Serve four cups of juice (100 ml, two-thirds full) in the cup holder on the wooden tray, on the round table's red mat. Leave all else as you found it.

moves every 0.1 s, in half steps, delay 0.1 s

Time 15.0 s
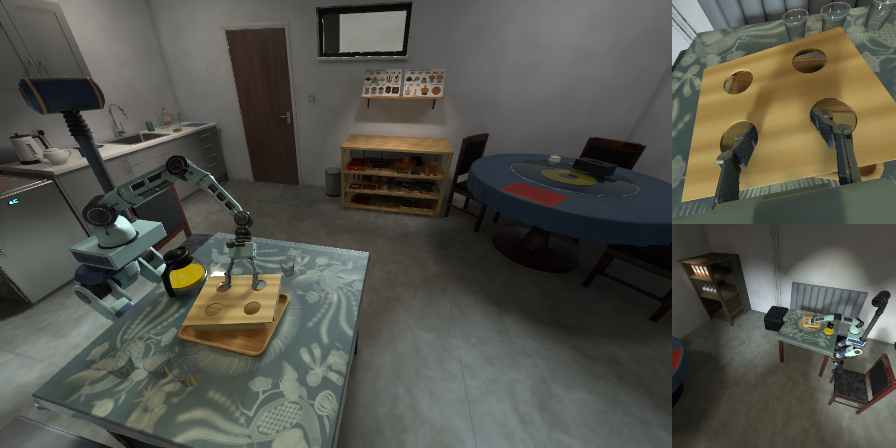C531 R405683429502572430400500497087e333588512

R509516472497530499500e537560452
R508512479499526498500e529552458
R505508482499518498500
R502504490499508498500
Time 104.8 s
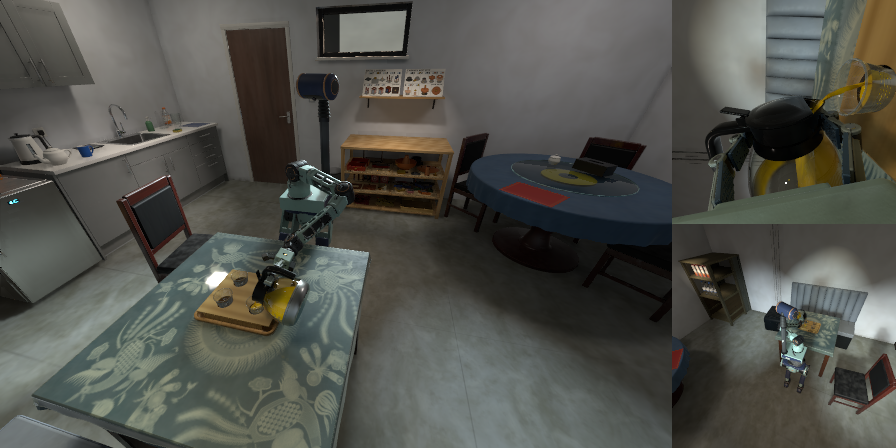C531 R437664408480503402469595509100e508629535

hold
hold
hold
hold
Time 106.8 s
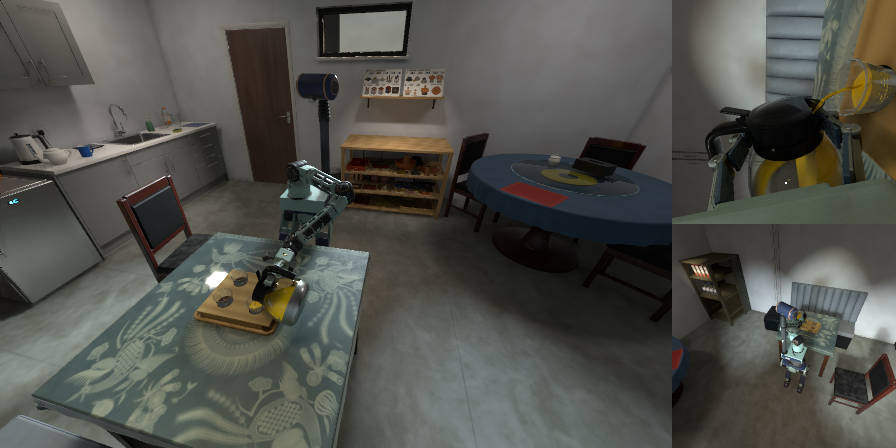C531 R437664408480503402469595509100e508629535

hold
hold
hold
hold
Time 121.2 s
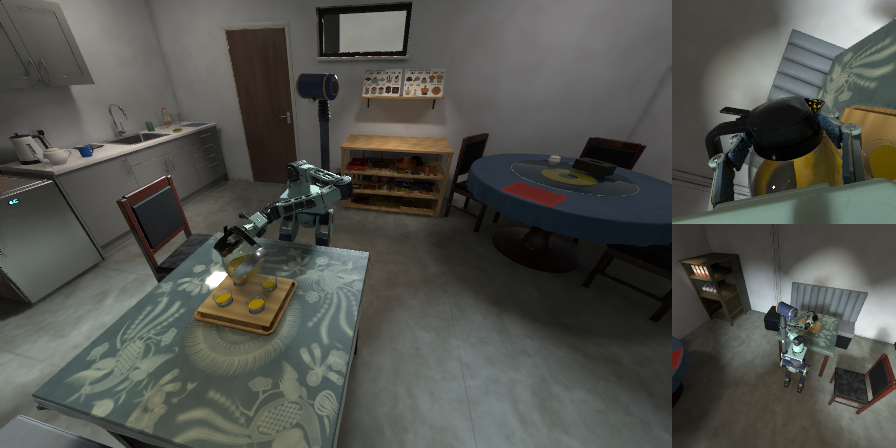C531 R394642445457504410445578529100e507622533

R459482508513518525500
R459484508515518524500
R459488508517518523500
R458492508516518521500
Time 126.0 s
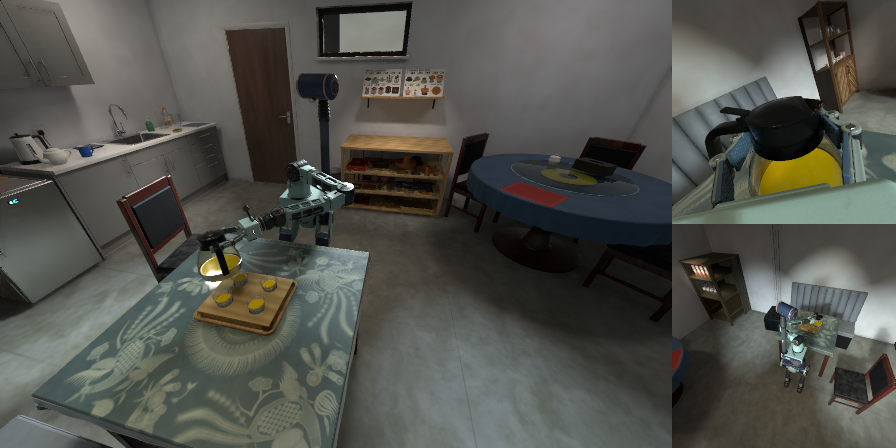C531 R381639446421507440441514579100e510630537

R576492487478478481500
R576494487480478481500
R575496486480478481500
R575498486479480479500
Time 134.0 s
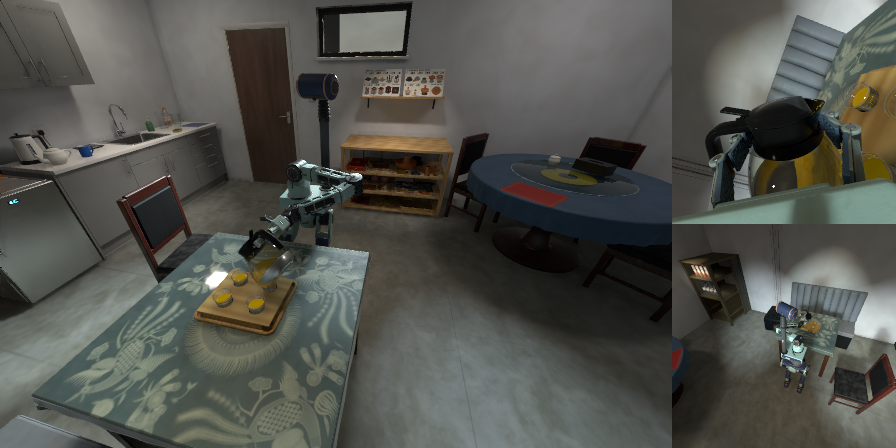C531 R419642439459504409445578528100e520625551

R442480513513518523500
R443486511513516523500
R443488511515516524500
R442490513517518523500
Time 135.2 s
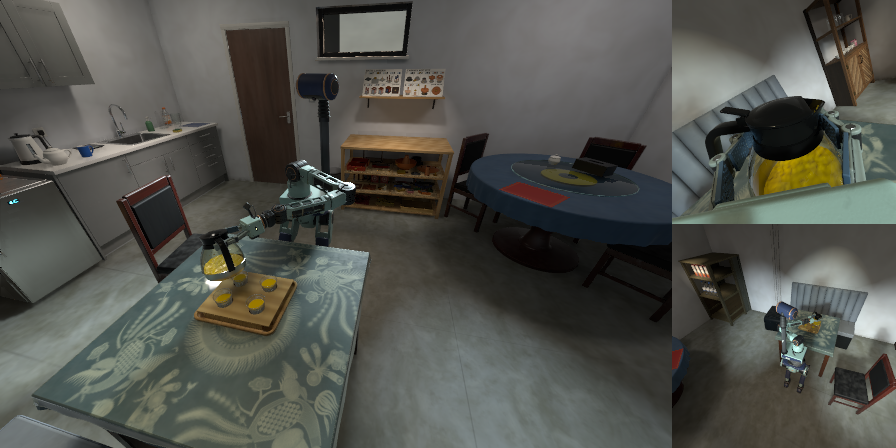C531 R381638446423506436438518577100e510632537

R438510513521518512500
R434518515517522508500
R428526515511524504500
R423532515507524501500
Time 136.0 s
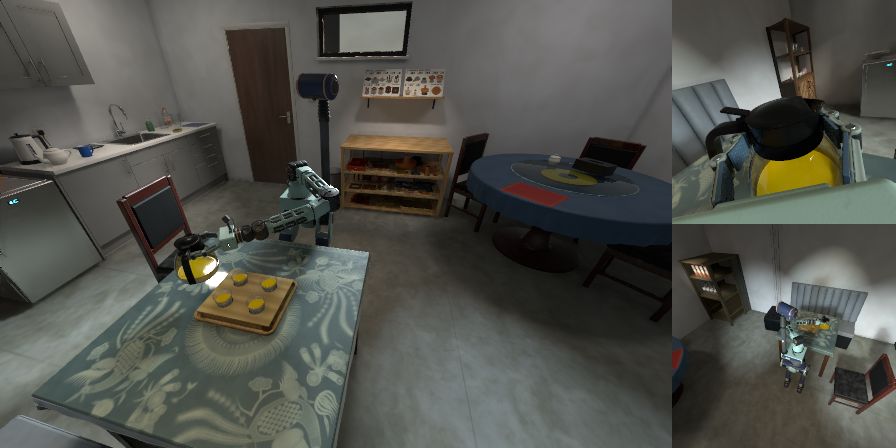C531 R350650451405508470469495595100e489631520

R434540515500522496500
R448536511500516496500e443524480
R465534505499510498500e457532489
R479534503500506500500e474528496
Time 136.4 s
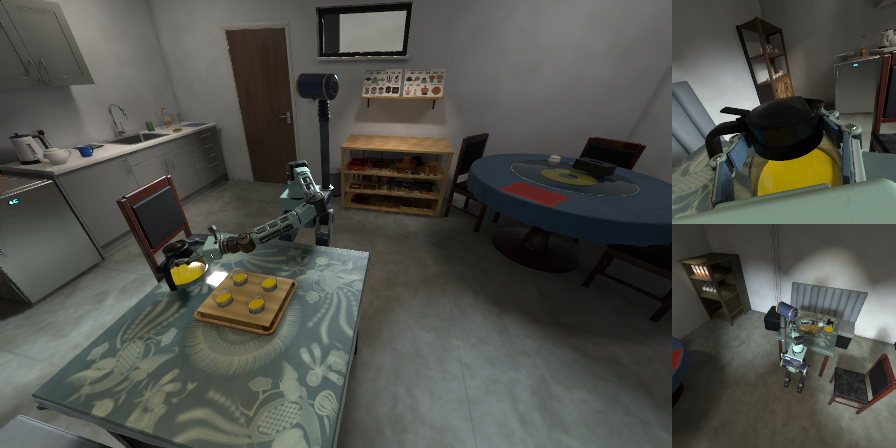C531 R334659454401510487487495599100e473634513

R492526502e483520497
R499520503e493512499
R503514501e498508501
R501510502e498508501
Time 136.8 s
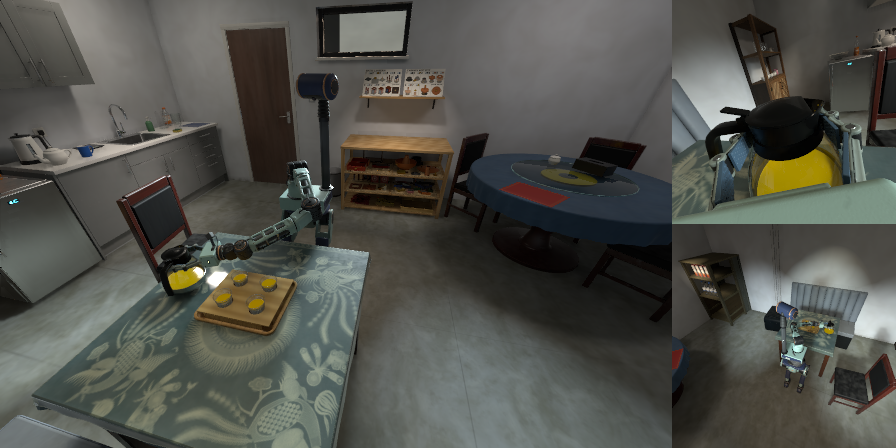C531 R331666454401510490490495599100e469639512

R501502502501500502500e497502499
R501498502e497498497
Re499496498
Re499496498
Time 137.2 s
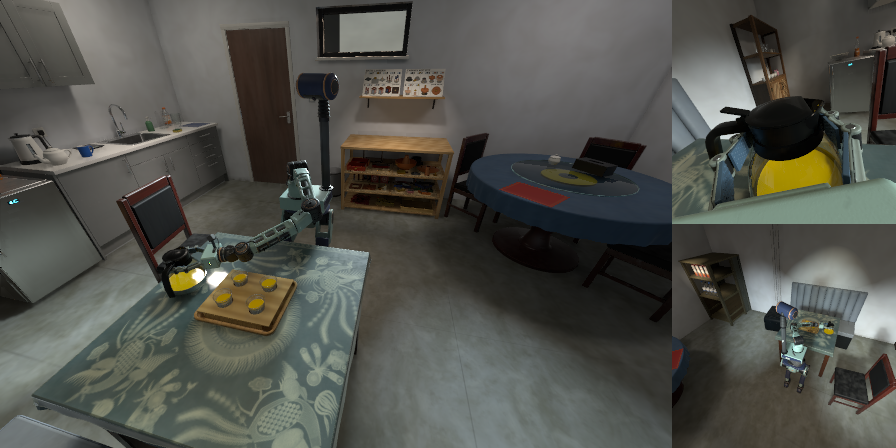C531 R332668454401508490489495599100e469641513

Re499494498
hold
R501500502501500502525
hold
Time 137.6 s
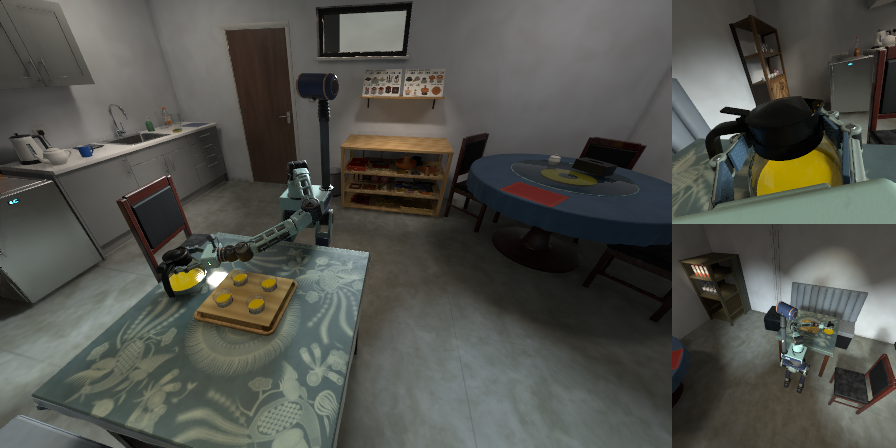C531 R331668454401508490489495599100e469640513

hold
R501500497
hold
R500500500
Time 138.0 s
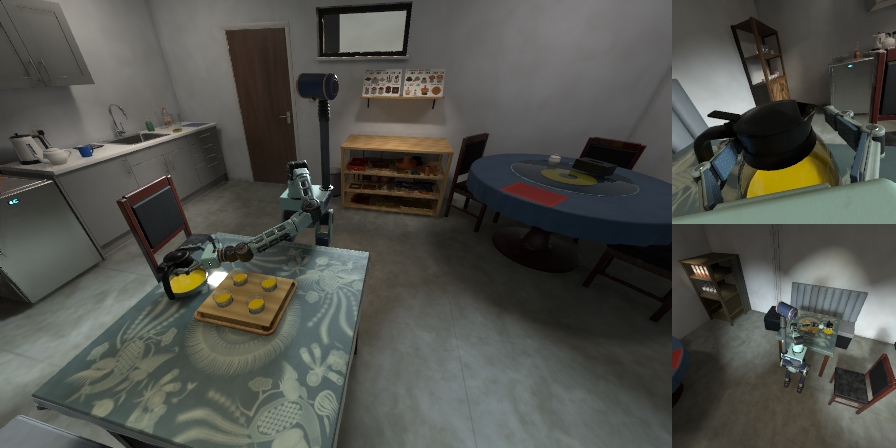C531 R331668454401507490489494599125e469642513

hold
hold
R505502498
R515504495
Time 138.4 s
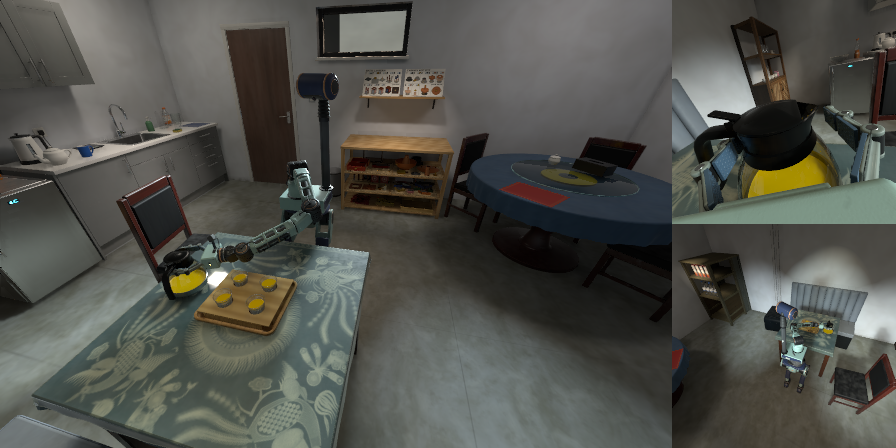C531 R331668454401507490489494599125e469642513

R530506493
R541508494
R556508497
R565506503
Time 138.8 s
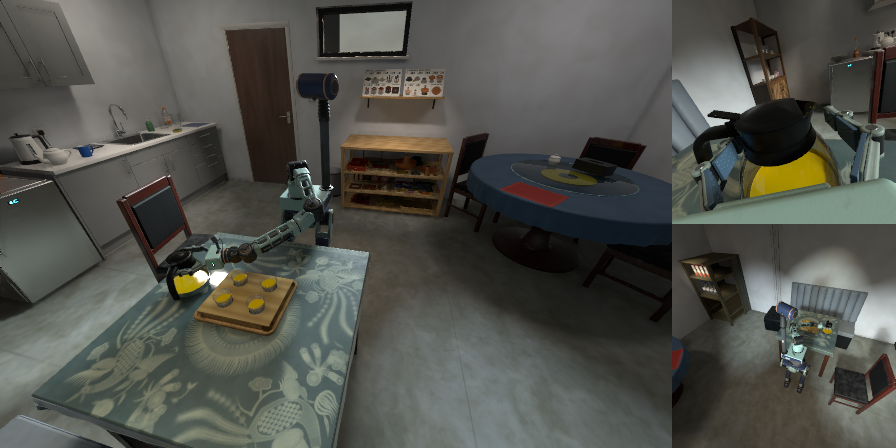C531 R337668453401507490489495599125e472641514

R573502502
R571498501501498497500
R567498492501494493500
R557498480500488491500
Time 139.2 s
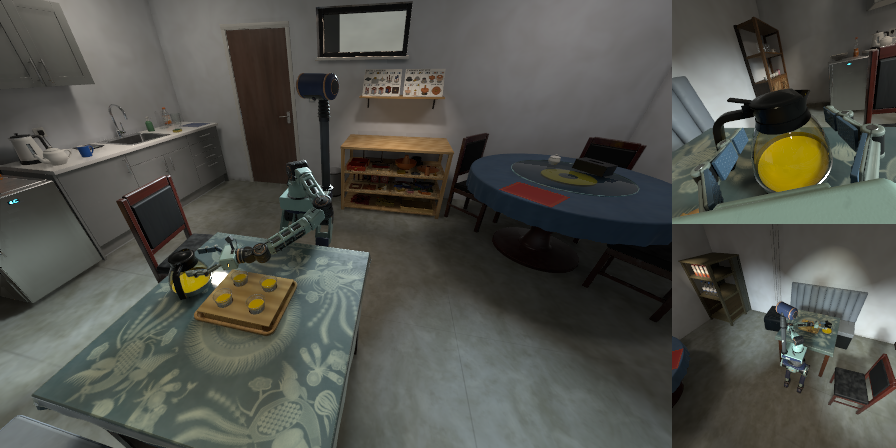C531 R352669454401509489488494599125e484639518

R546498466502482486500
R540498453502476481503
R535500447503474479500
R534504445505472478506
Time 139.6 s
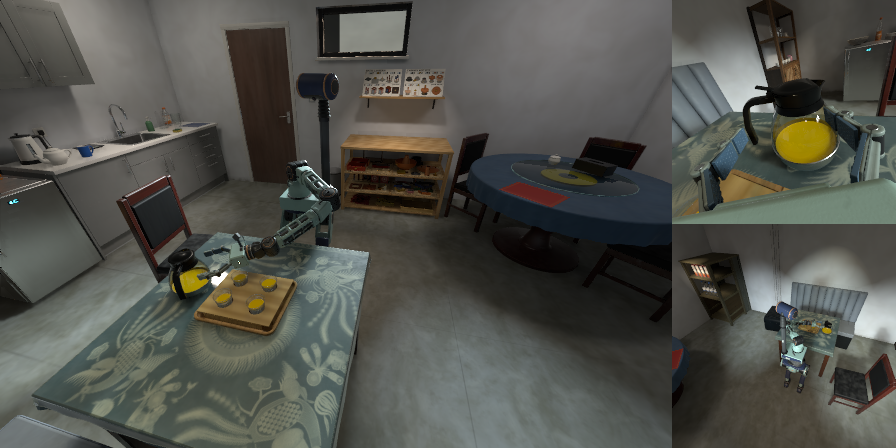C531 R363668447405519476474495597125e491629521

R531506444507472477500
R531508444508472479500
R531508444508470479500
R533510443510470478504
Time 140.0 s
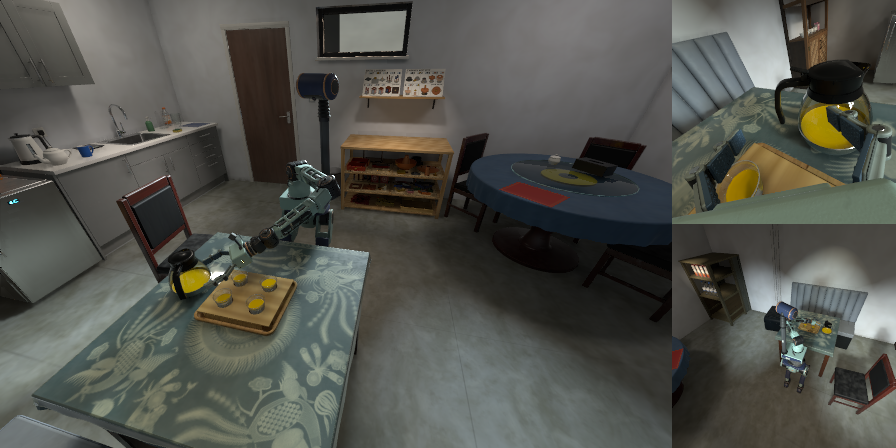C531 R370670435416535458454496589131e489614520

R534510445512470479500
R534512445513470481503
R534512445513470481500
R534512445515470480500
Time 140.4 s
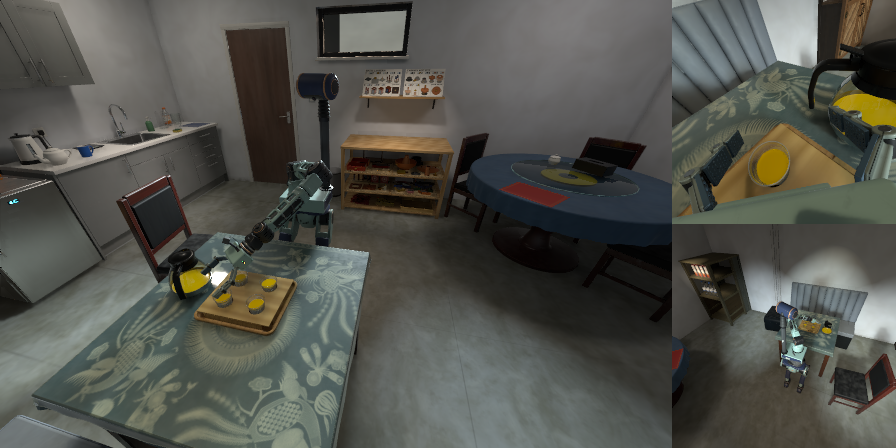C531 R378672422433550445435497576138e477596518

R535512442516470482500
R535514442516470482500
R536516444518470483500
R534514445517470485500e350494505
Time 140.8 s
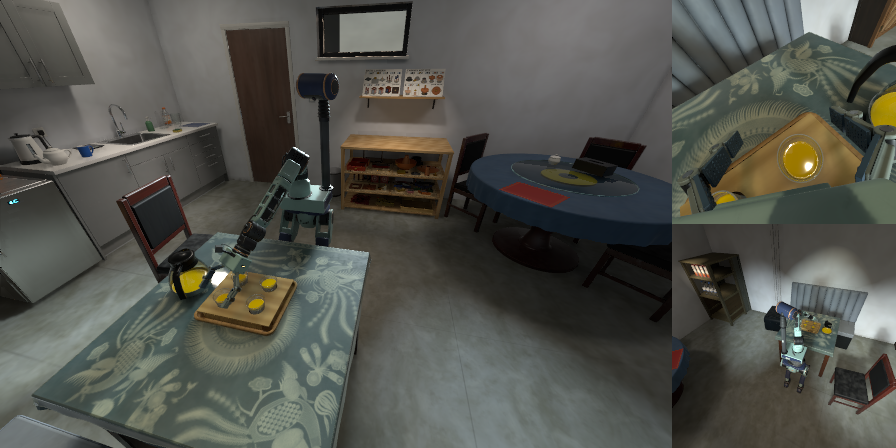C531 R386676410453565440420498560138e451581517

R536518444517470485500e366528500
R537530446519470485500e386562491
R531534448520472486500
R528538452519474489500
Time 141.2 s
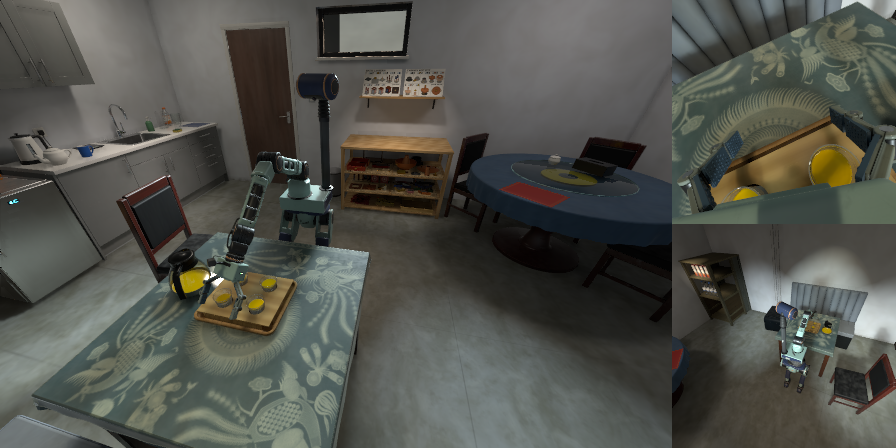C531 R394679397473576442409498541138e424587516

R525536462514478492500
R518530472510482493500
R511516486505490496500
R505508496
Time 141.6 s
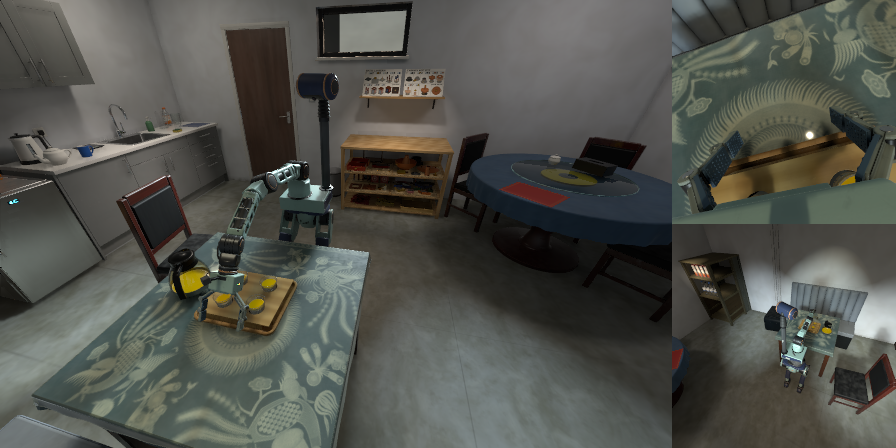C531 R398685389486584448403500525138e419610511

hold
hold
hold
hold
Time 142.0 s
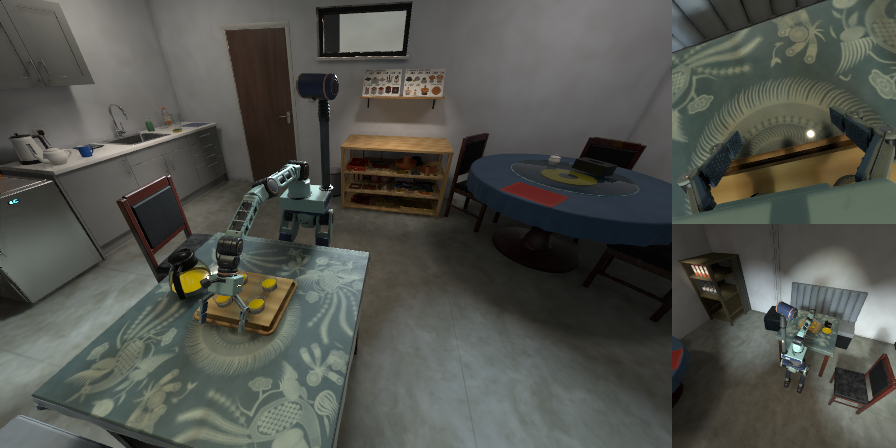C531 R399686388488585448403501524138e419612511

R500502500
R501504497
hold
hold
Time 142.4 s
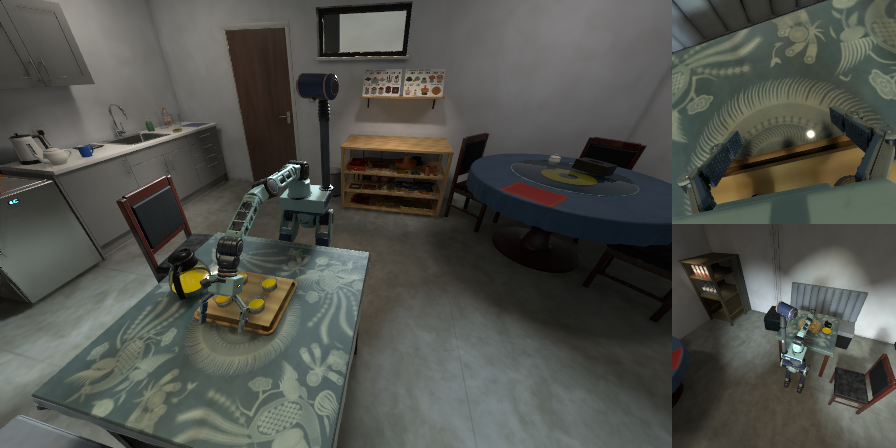C531 R399687388488585448403501524138e419613511

hold
hold
R499508503
R500518504
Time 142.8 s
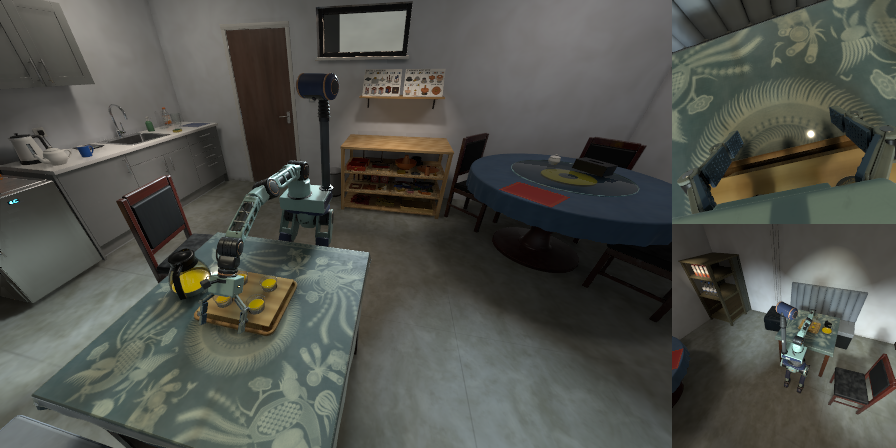C531 R399687388488584448403501524138e420613510

R500526504503500501500
R500532504
R502536504
R500534504
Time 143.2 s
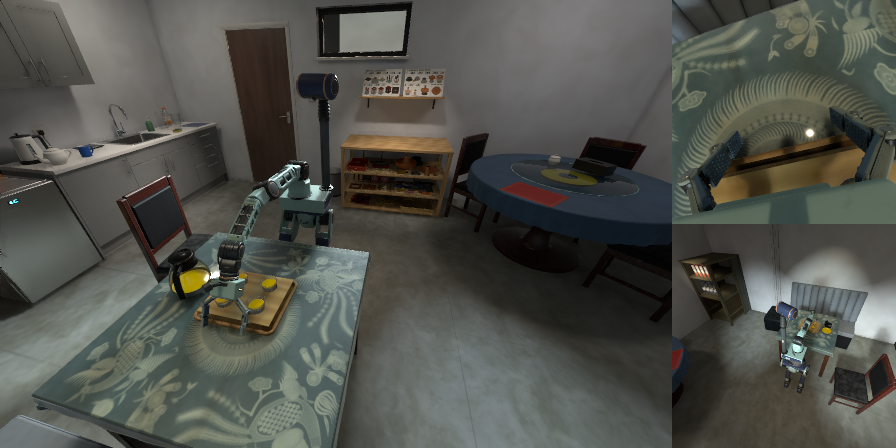C531 R399692389488585449403500524138e420616510

R501528506
R502522508
R504514514
R505508520
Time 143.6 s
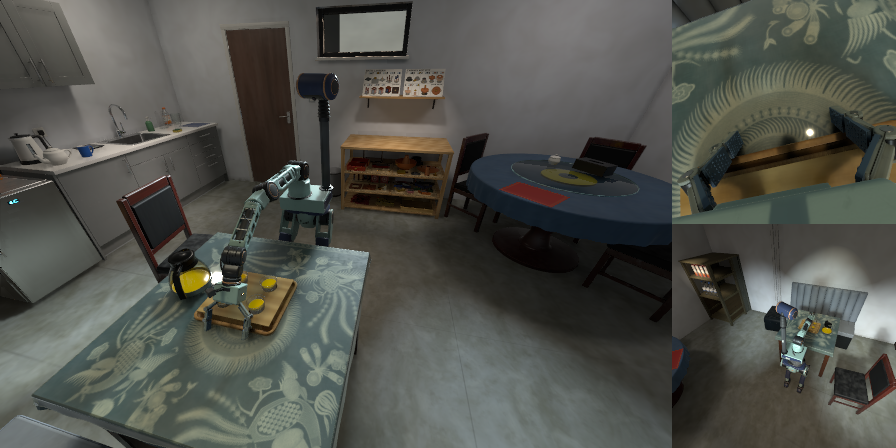C531 R399698390487585449403500524138e419616510

R506502528
R510502535
R510502542
R512502545
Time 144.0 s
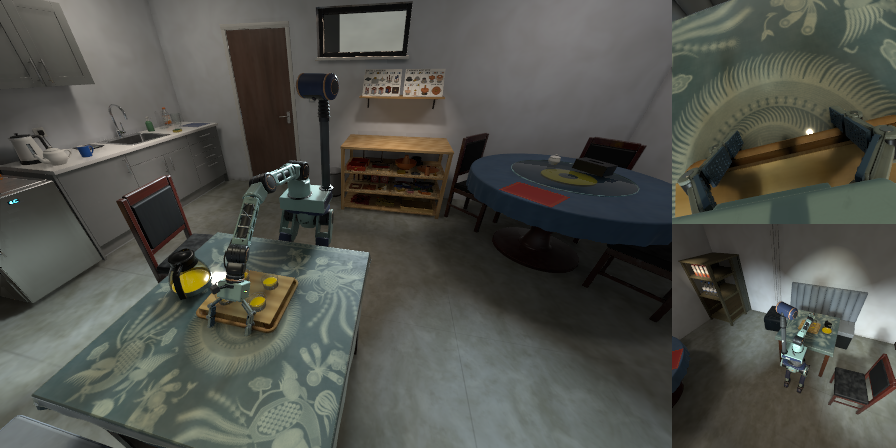C531 R401699395487585448403500524138e417606512

R512502550
R513502551
R514502555
R513502558
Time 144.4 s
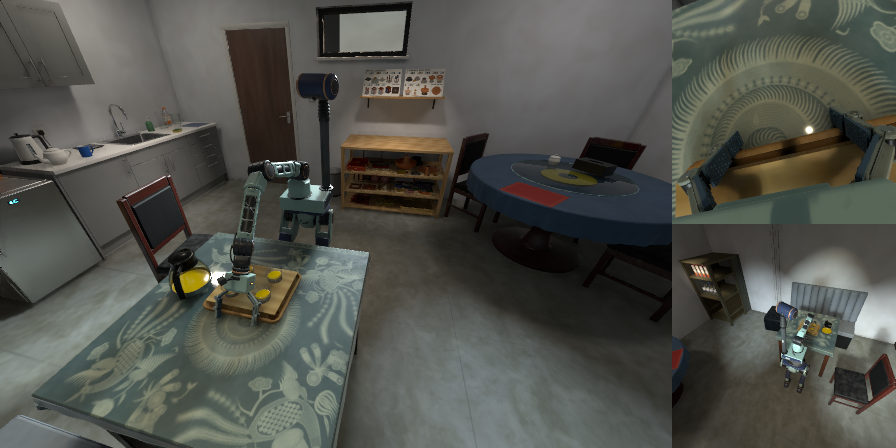C531 R403699406487585448403500524138e417593516

R514502560
R515502561504500498500
R518502564
R517500565
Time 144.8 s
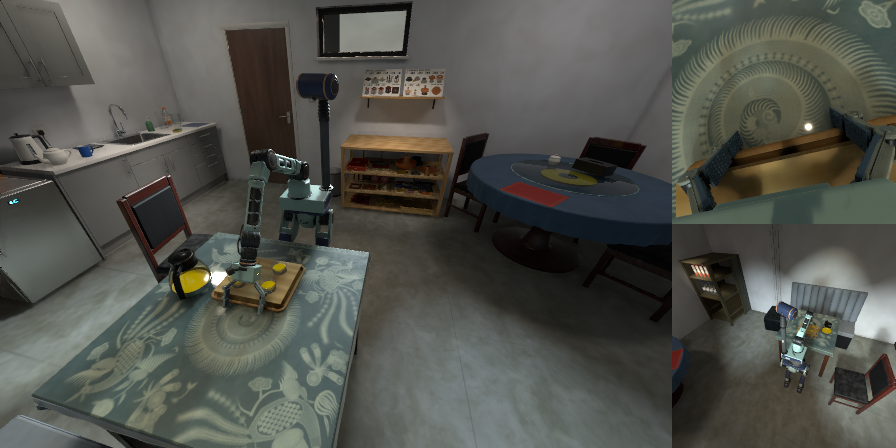C531 R406699418488585449403500524138e420581520

R517500565
R516500563503500501500
R518502562
R518502564
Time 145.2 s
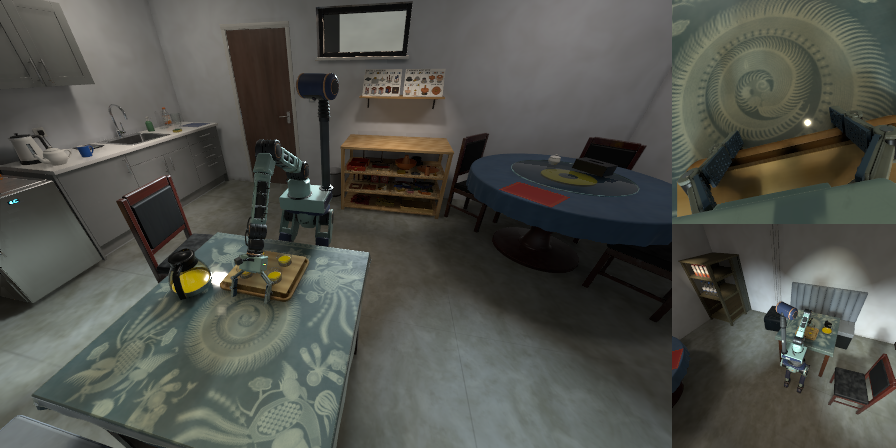C531 R409699432488585449403500524138e427572524

R517502565
R517502565
R516502563
R516502563
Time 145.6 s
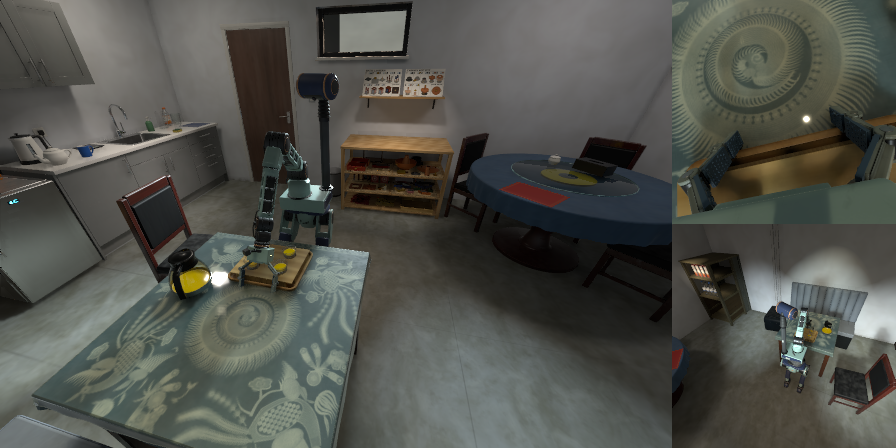C531 R413699446488585450403500524138e437566527

R516502563503500501500e524478518
R517502565e522480519
R515500561e529484515
R517502561502498499500e531486514
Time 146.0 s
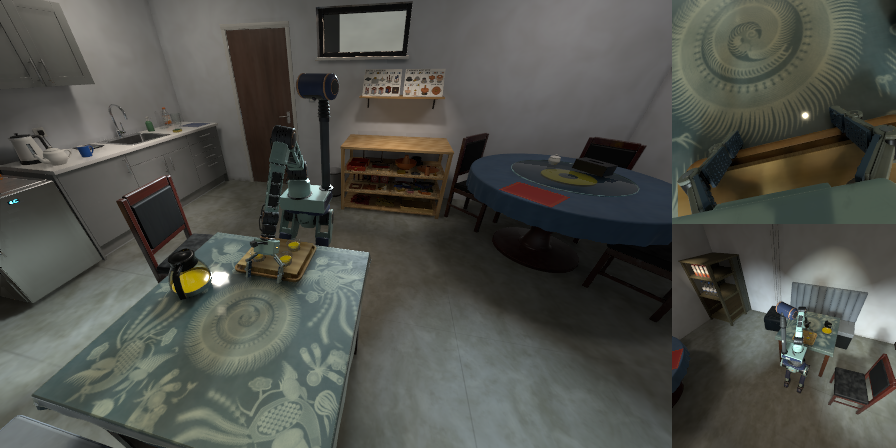C531 R416699460488586450403500524138e443561531

R515502557e526488513
R514502555503500501500
R514502551503500501500
R514502549
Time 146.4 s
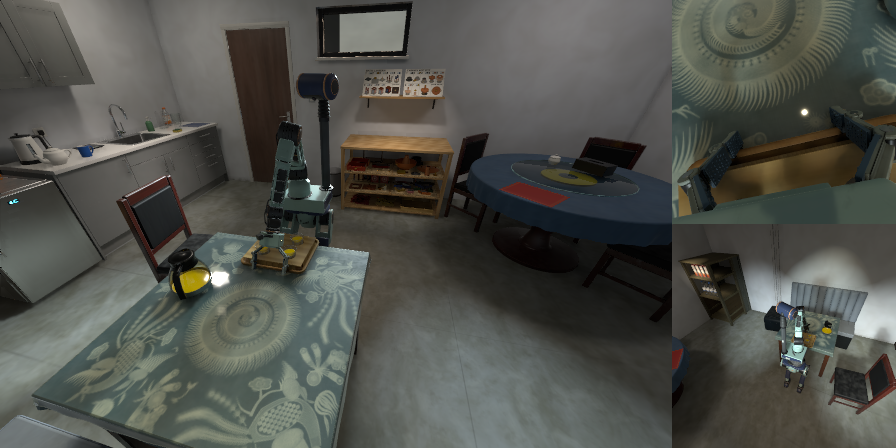C531 R419699473488586450403500524138e449558534

R512502545
R512502541502500499500
R510502537
R509502533
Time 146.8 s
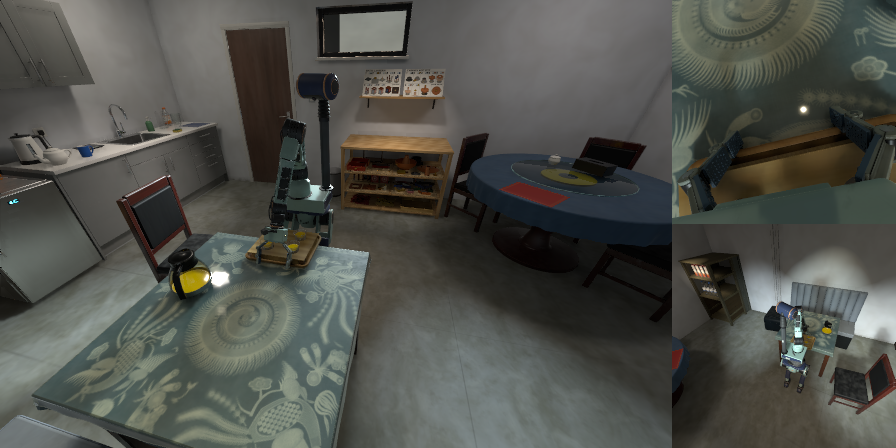C531 R422699483488586451403500523138e453556537

R506502528
R505502520
R503502512
hold
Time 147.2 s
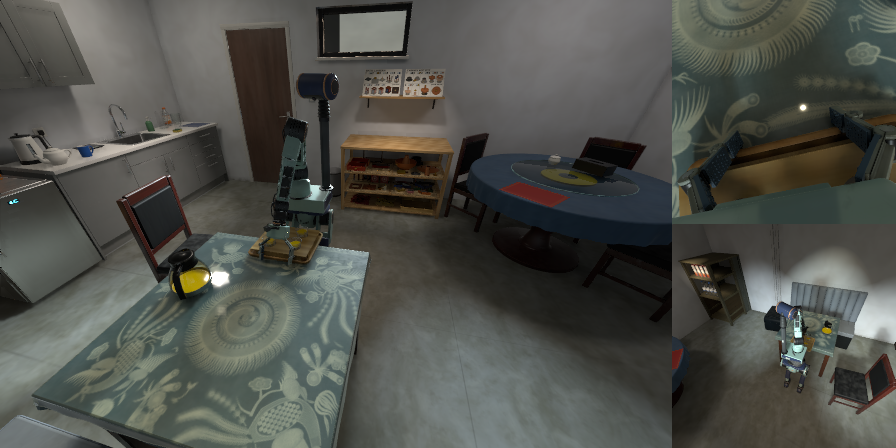C531 R423699489488586451403500523138e455555538

hold
hold
hold
hold
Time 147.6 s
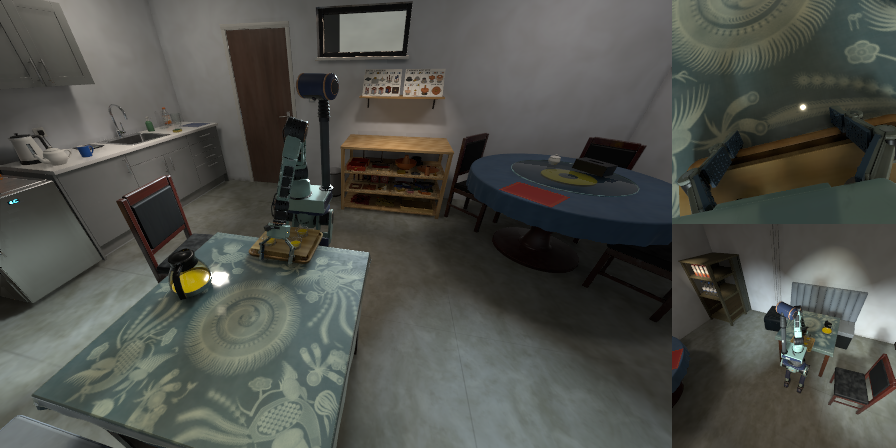C531 R423699489488587451403500523138e455555538

hold
hold
R499492494
R497480488
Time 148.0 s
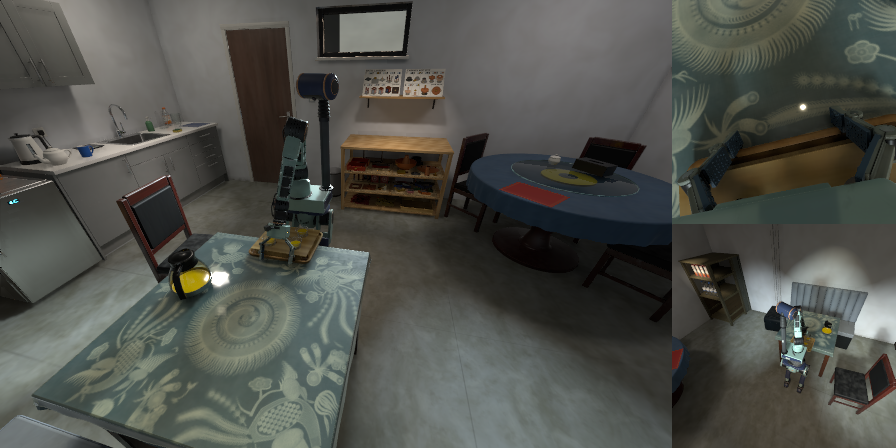C531 R423699489488587451403500523138e455555538

R497462484
R497448484
R495434480498500501500
R494428472496500502500
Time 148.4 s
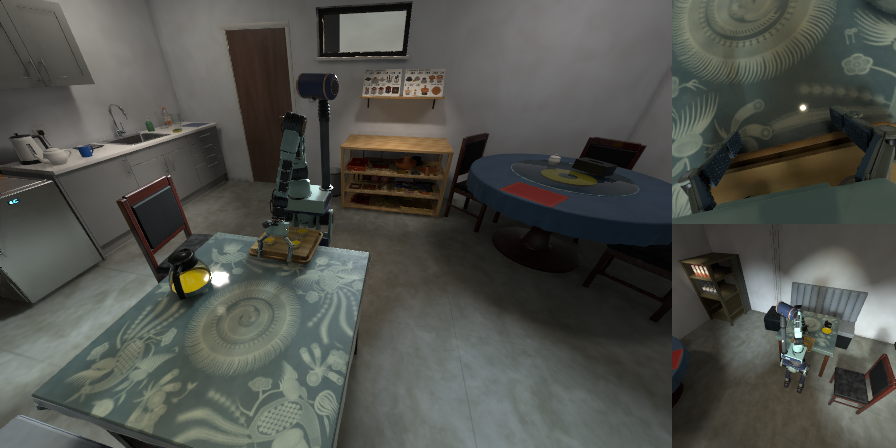C531 R423691487488587451403500524138e453549545

R491432456490500502500
R485440439486500502500
R481450425482500504500
R479458420480500505500
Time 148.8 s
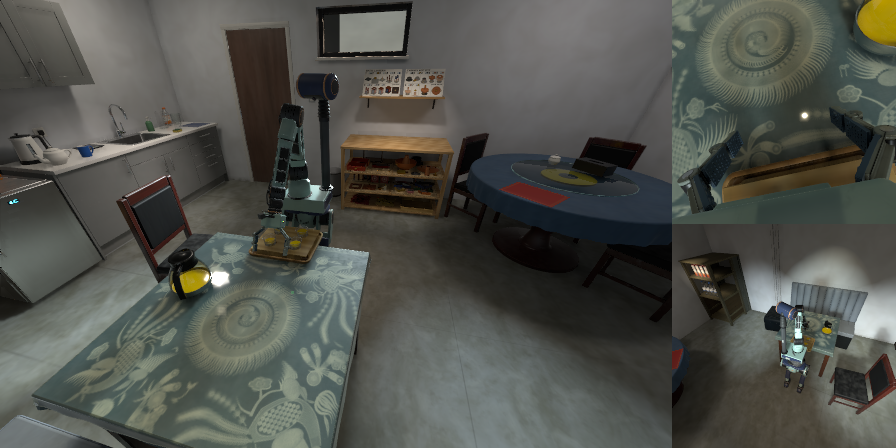C531 R421677478487583446403500523138e449543555

R484468431483500506500
R486474445486500504500
R493486470
R497496493
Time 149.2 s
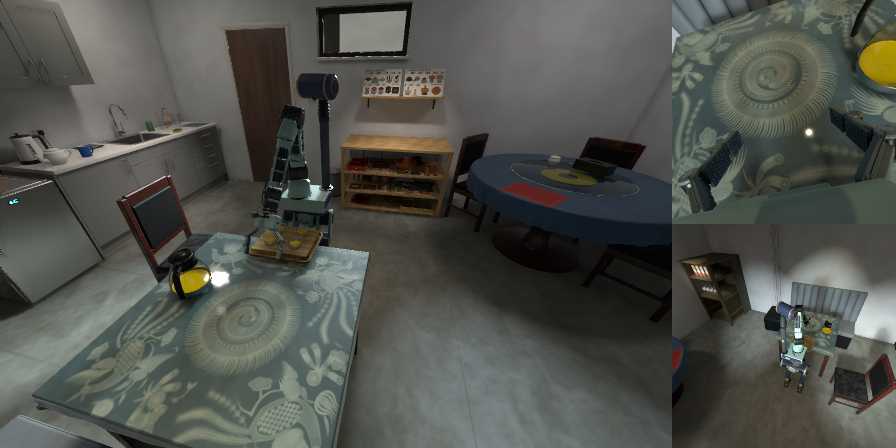C531 R417669462485576436403500523138e451544552

hold
hold
hold
B499501500
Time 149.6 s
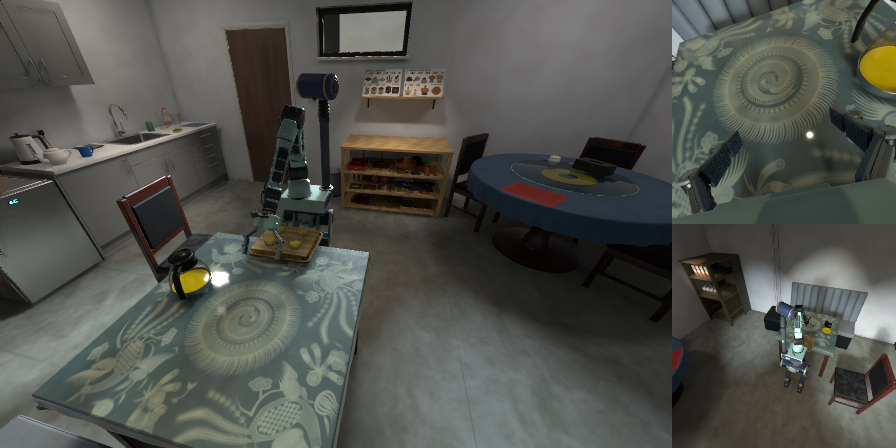C531 R417668461484575436403500523138e451544552

B499503501
B499505502
B498507502
B497509503
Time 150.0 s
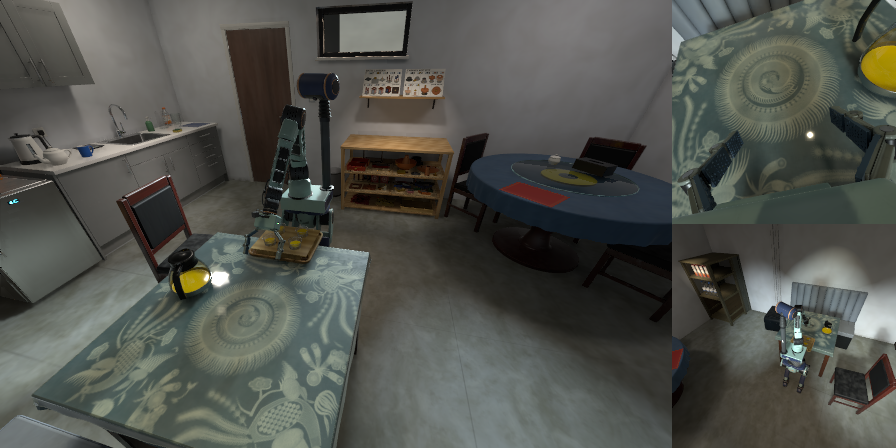C531 R418668462485575436403500523138e452544552

B497511504
B496513504
B495515504
B495517505
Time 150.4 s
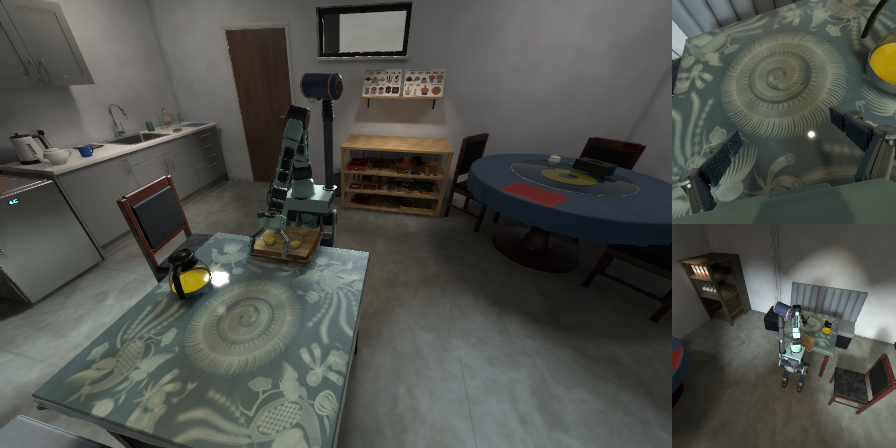C531 R424669462485575435402500522138e458544552

B495519506
B494521507
B493523507
B493524508
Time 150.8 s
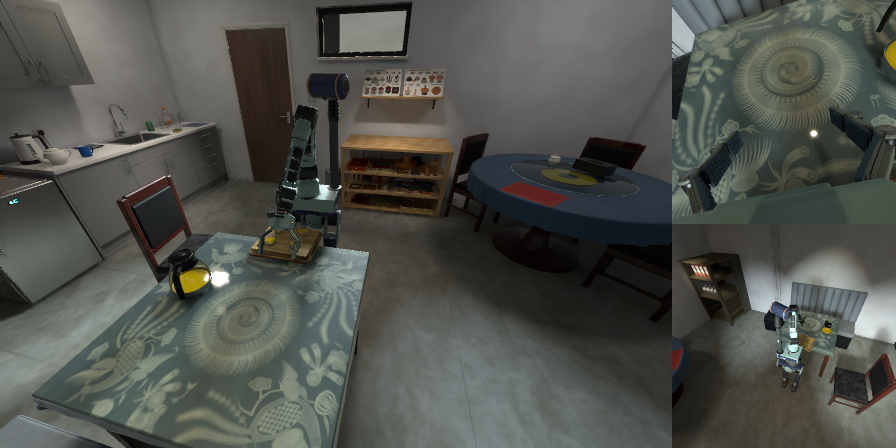C531 R435669462486575435402500520138e467544553

B493526508
B492527509
B491529509
R500500500 B491530509
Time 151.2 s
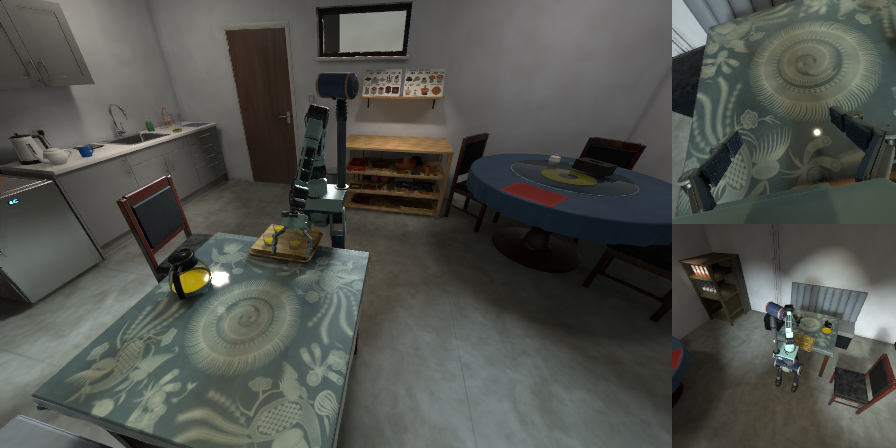C531 R451669462488575435402500518138e480544554

B491531510
B491532511
B490534511
B489536511
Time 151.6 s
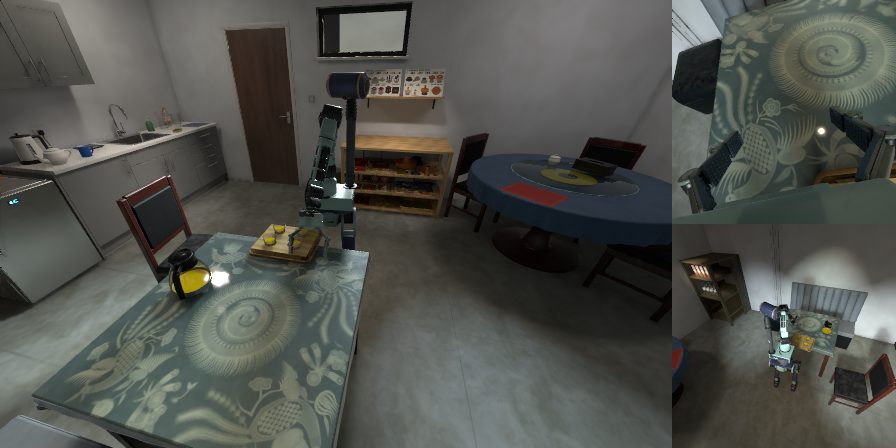C531 R469669464490575435401500515138e496544556

B489536511
B489537511
B489537512
B489539512
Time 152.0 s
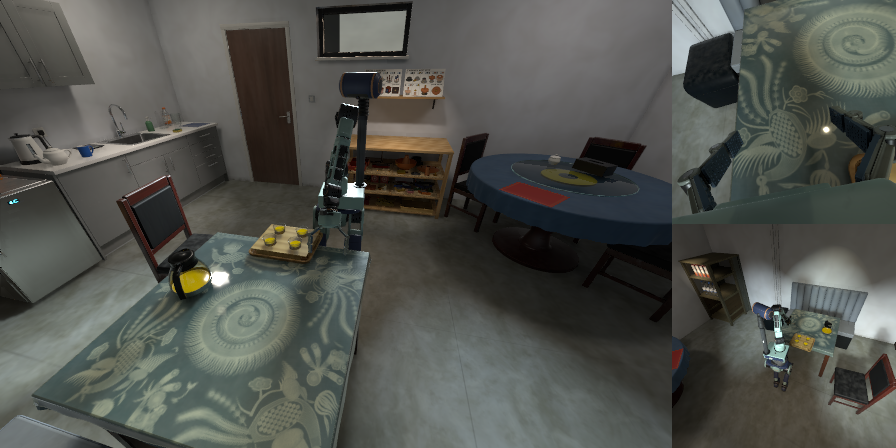C531 R491669466492575434401500512138e514544560

B489539512
B488539512
B488540513
B488540513
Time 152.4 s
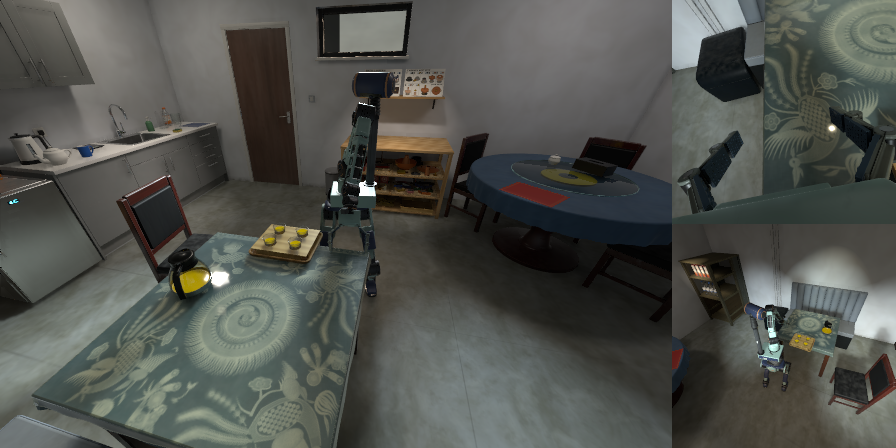C531 R513669469495575434400500508138e533544563

B488540513
B488541513
B488541513
B488540513
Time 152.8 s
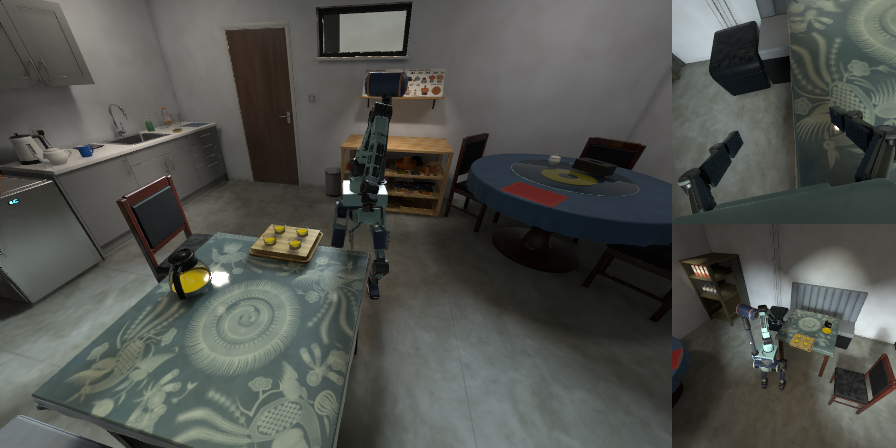C531 R537669473497575434400500504138e553544568

B488540513
B488540512
B488539512
B489538512
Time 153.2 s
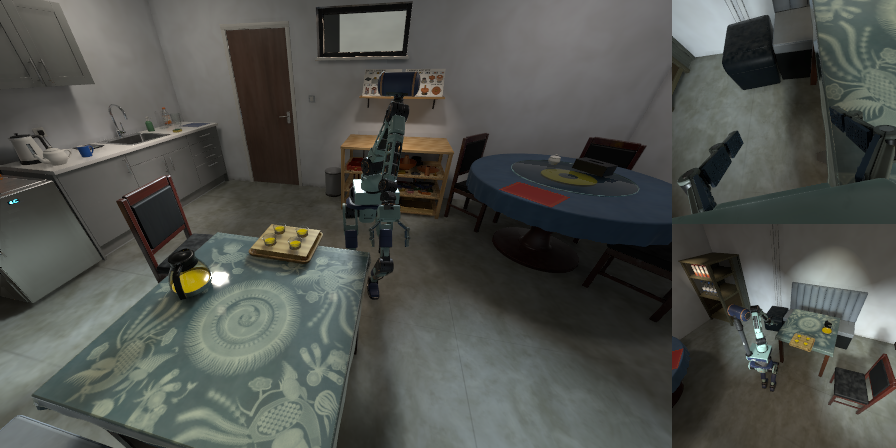C531 R561669478500575434400500500138e573544574

B489537512
B489537511
B489536511
B490535511
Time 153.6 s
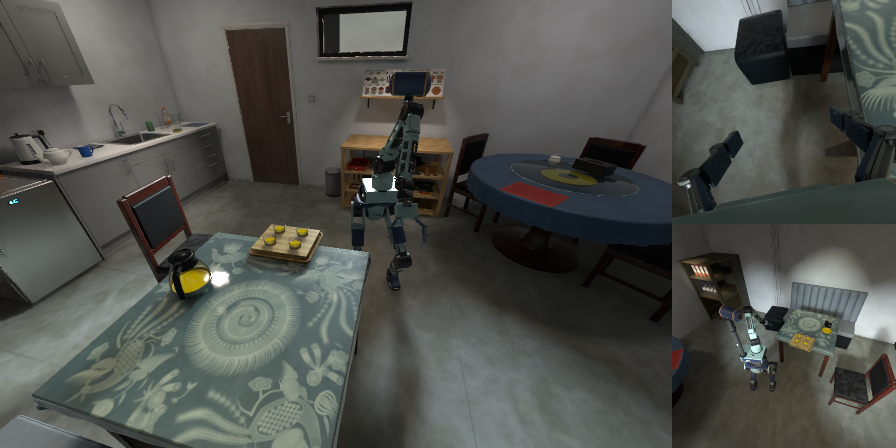C531 R582669484502575434400500497138e591544580

B490534511
B490533511
B491532510
B491530509
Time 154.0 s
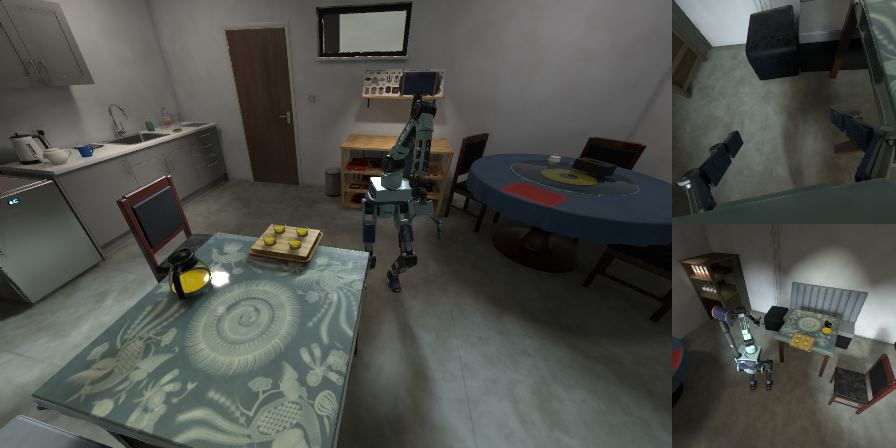C531 R602669490504575434400500493138e608544586

B492529509
B492528509
B492526508
B493524508
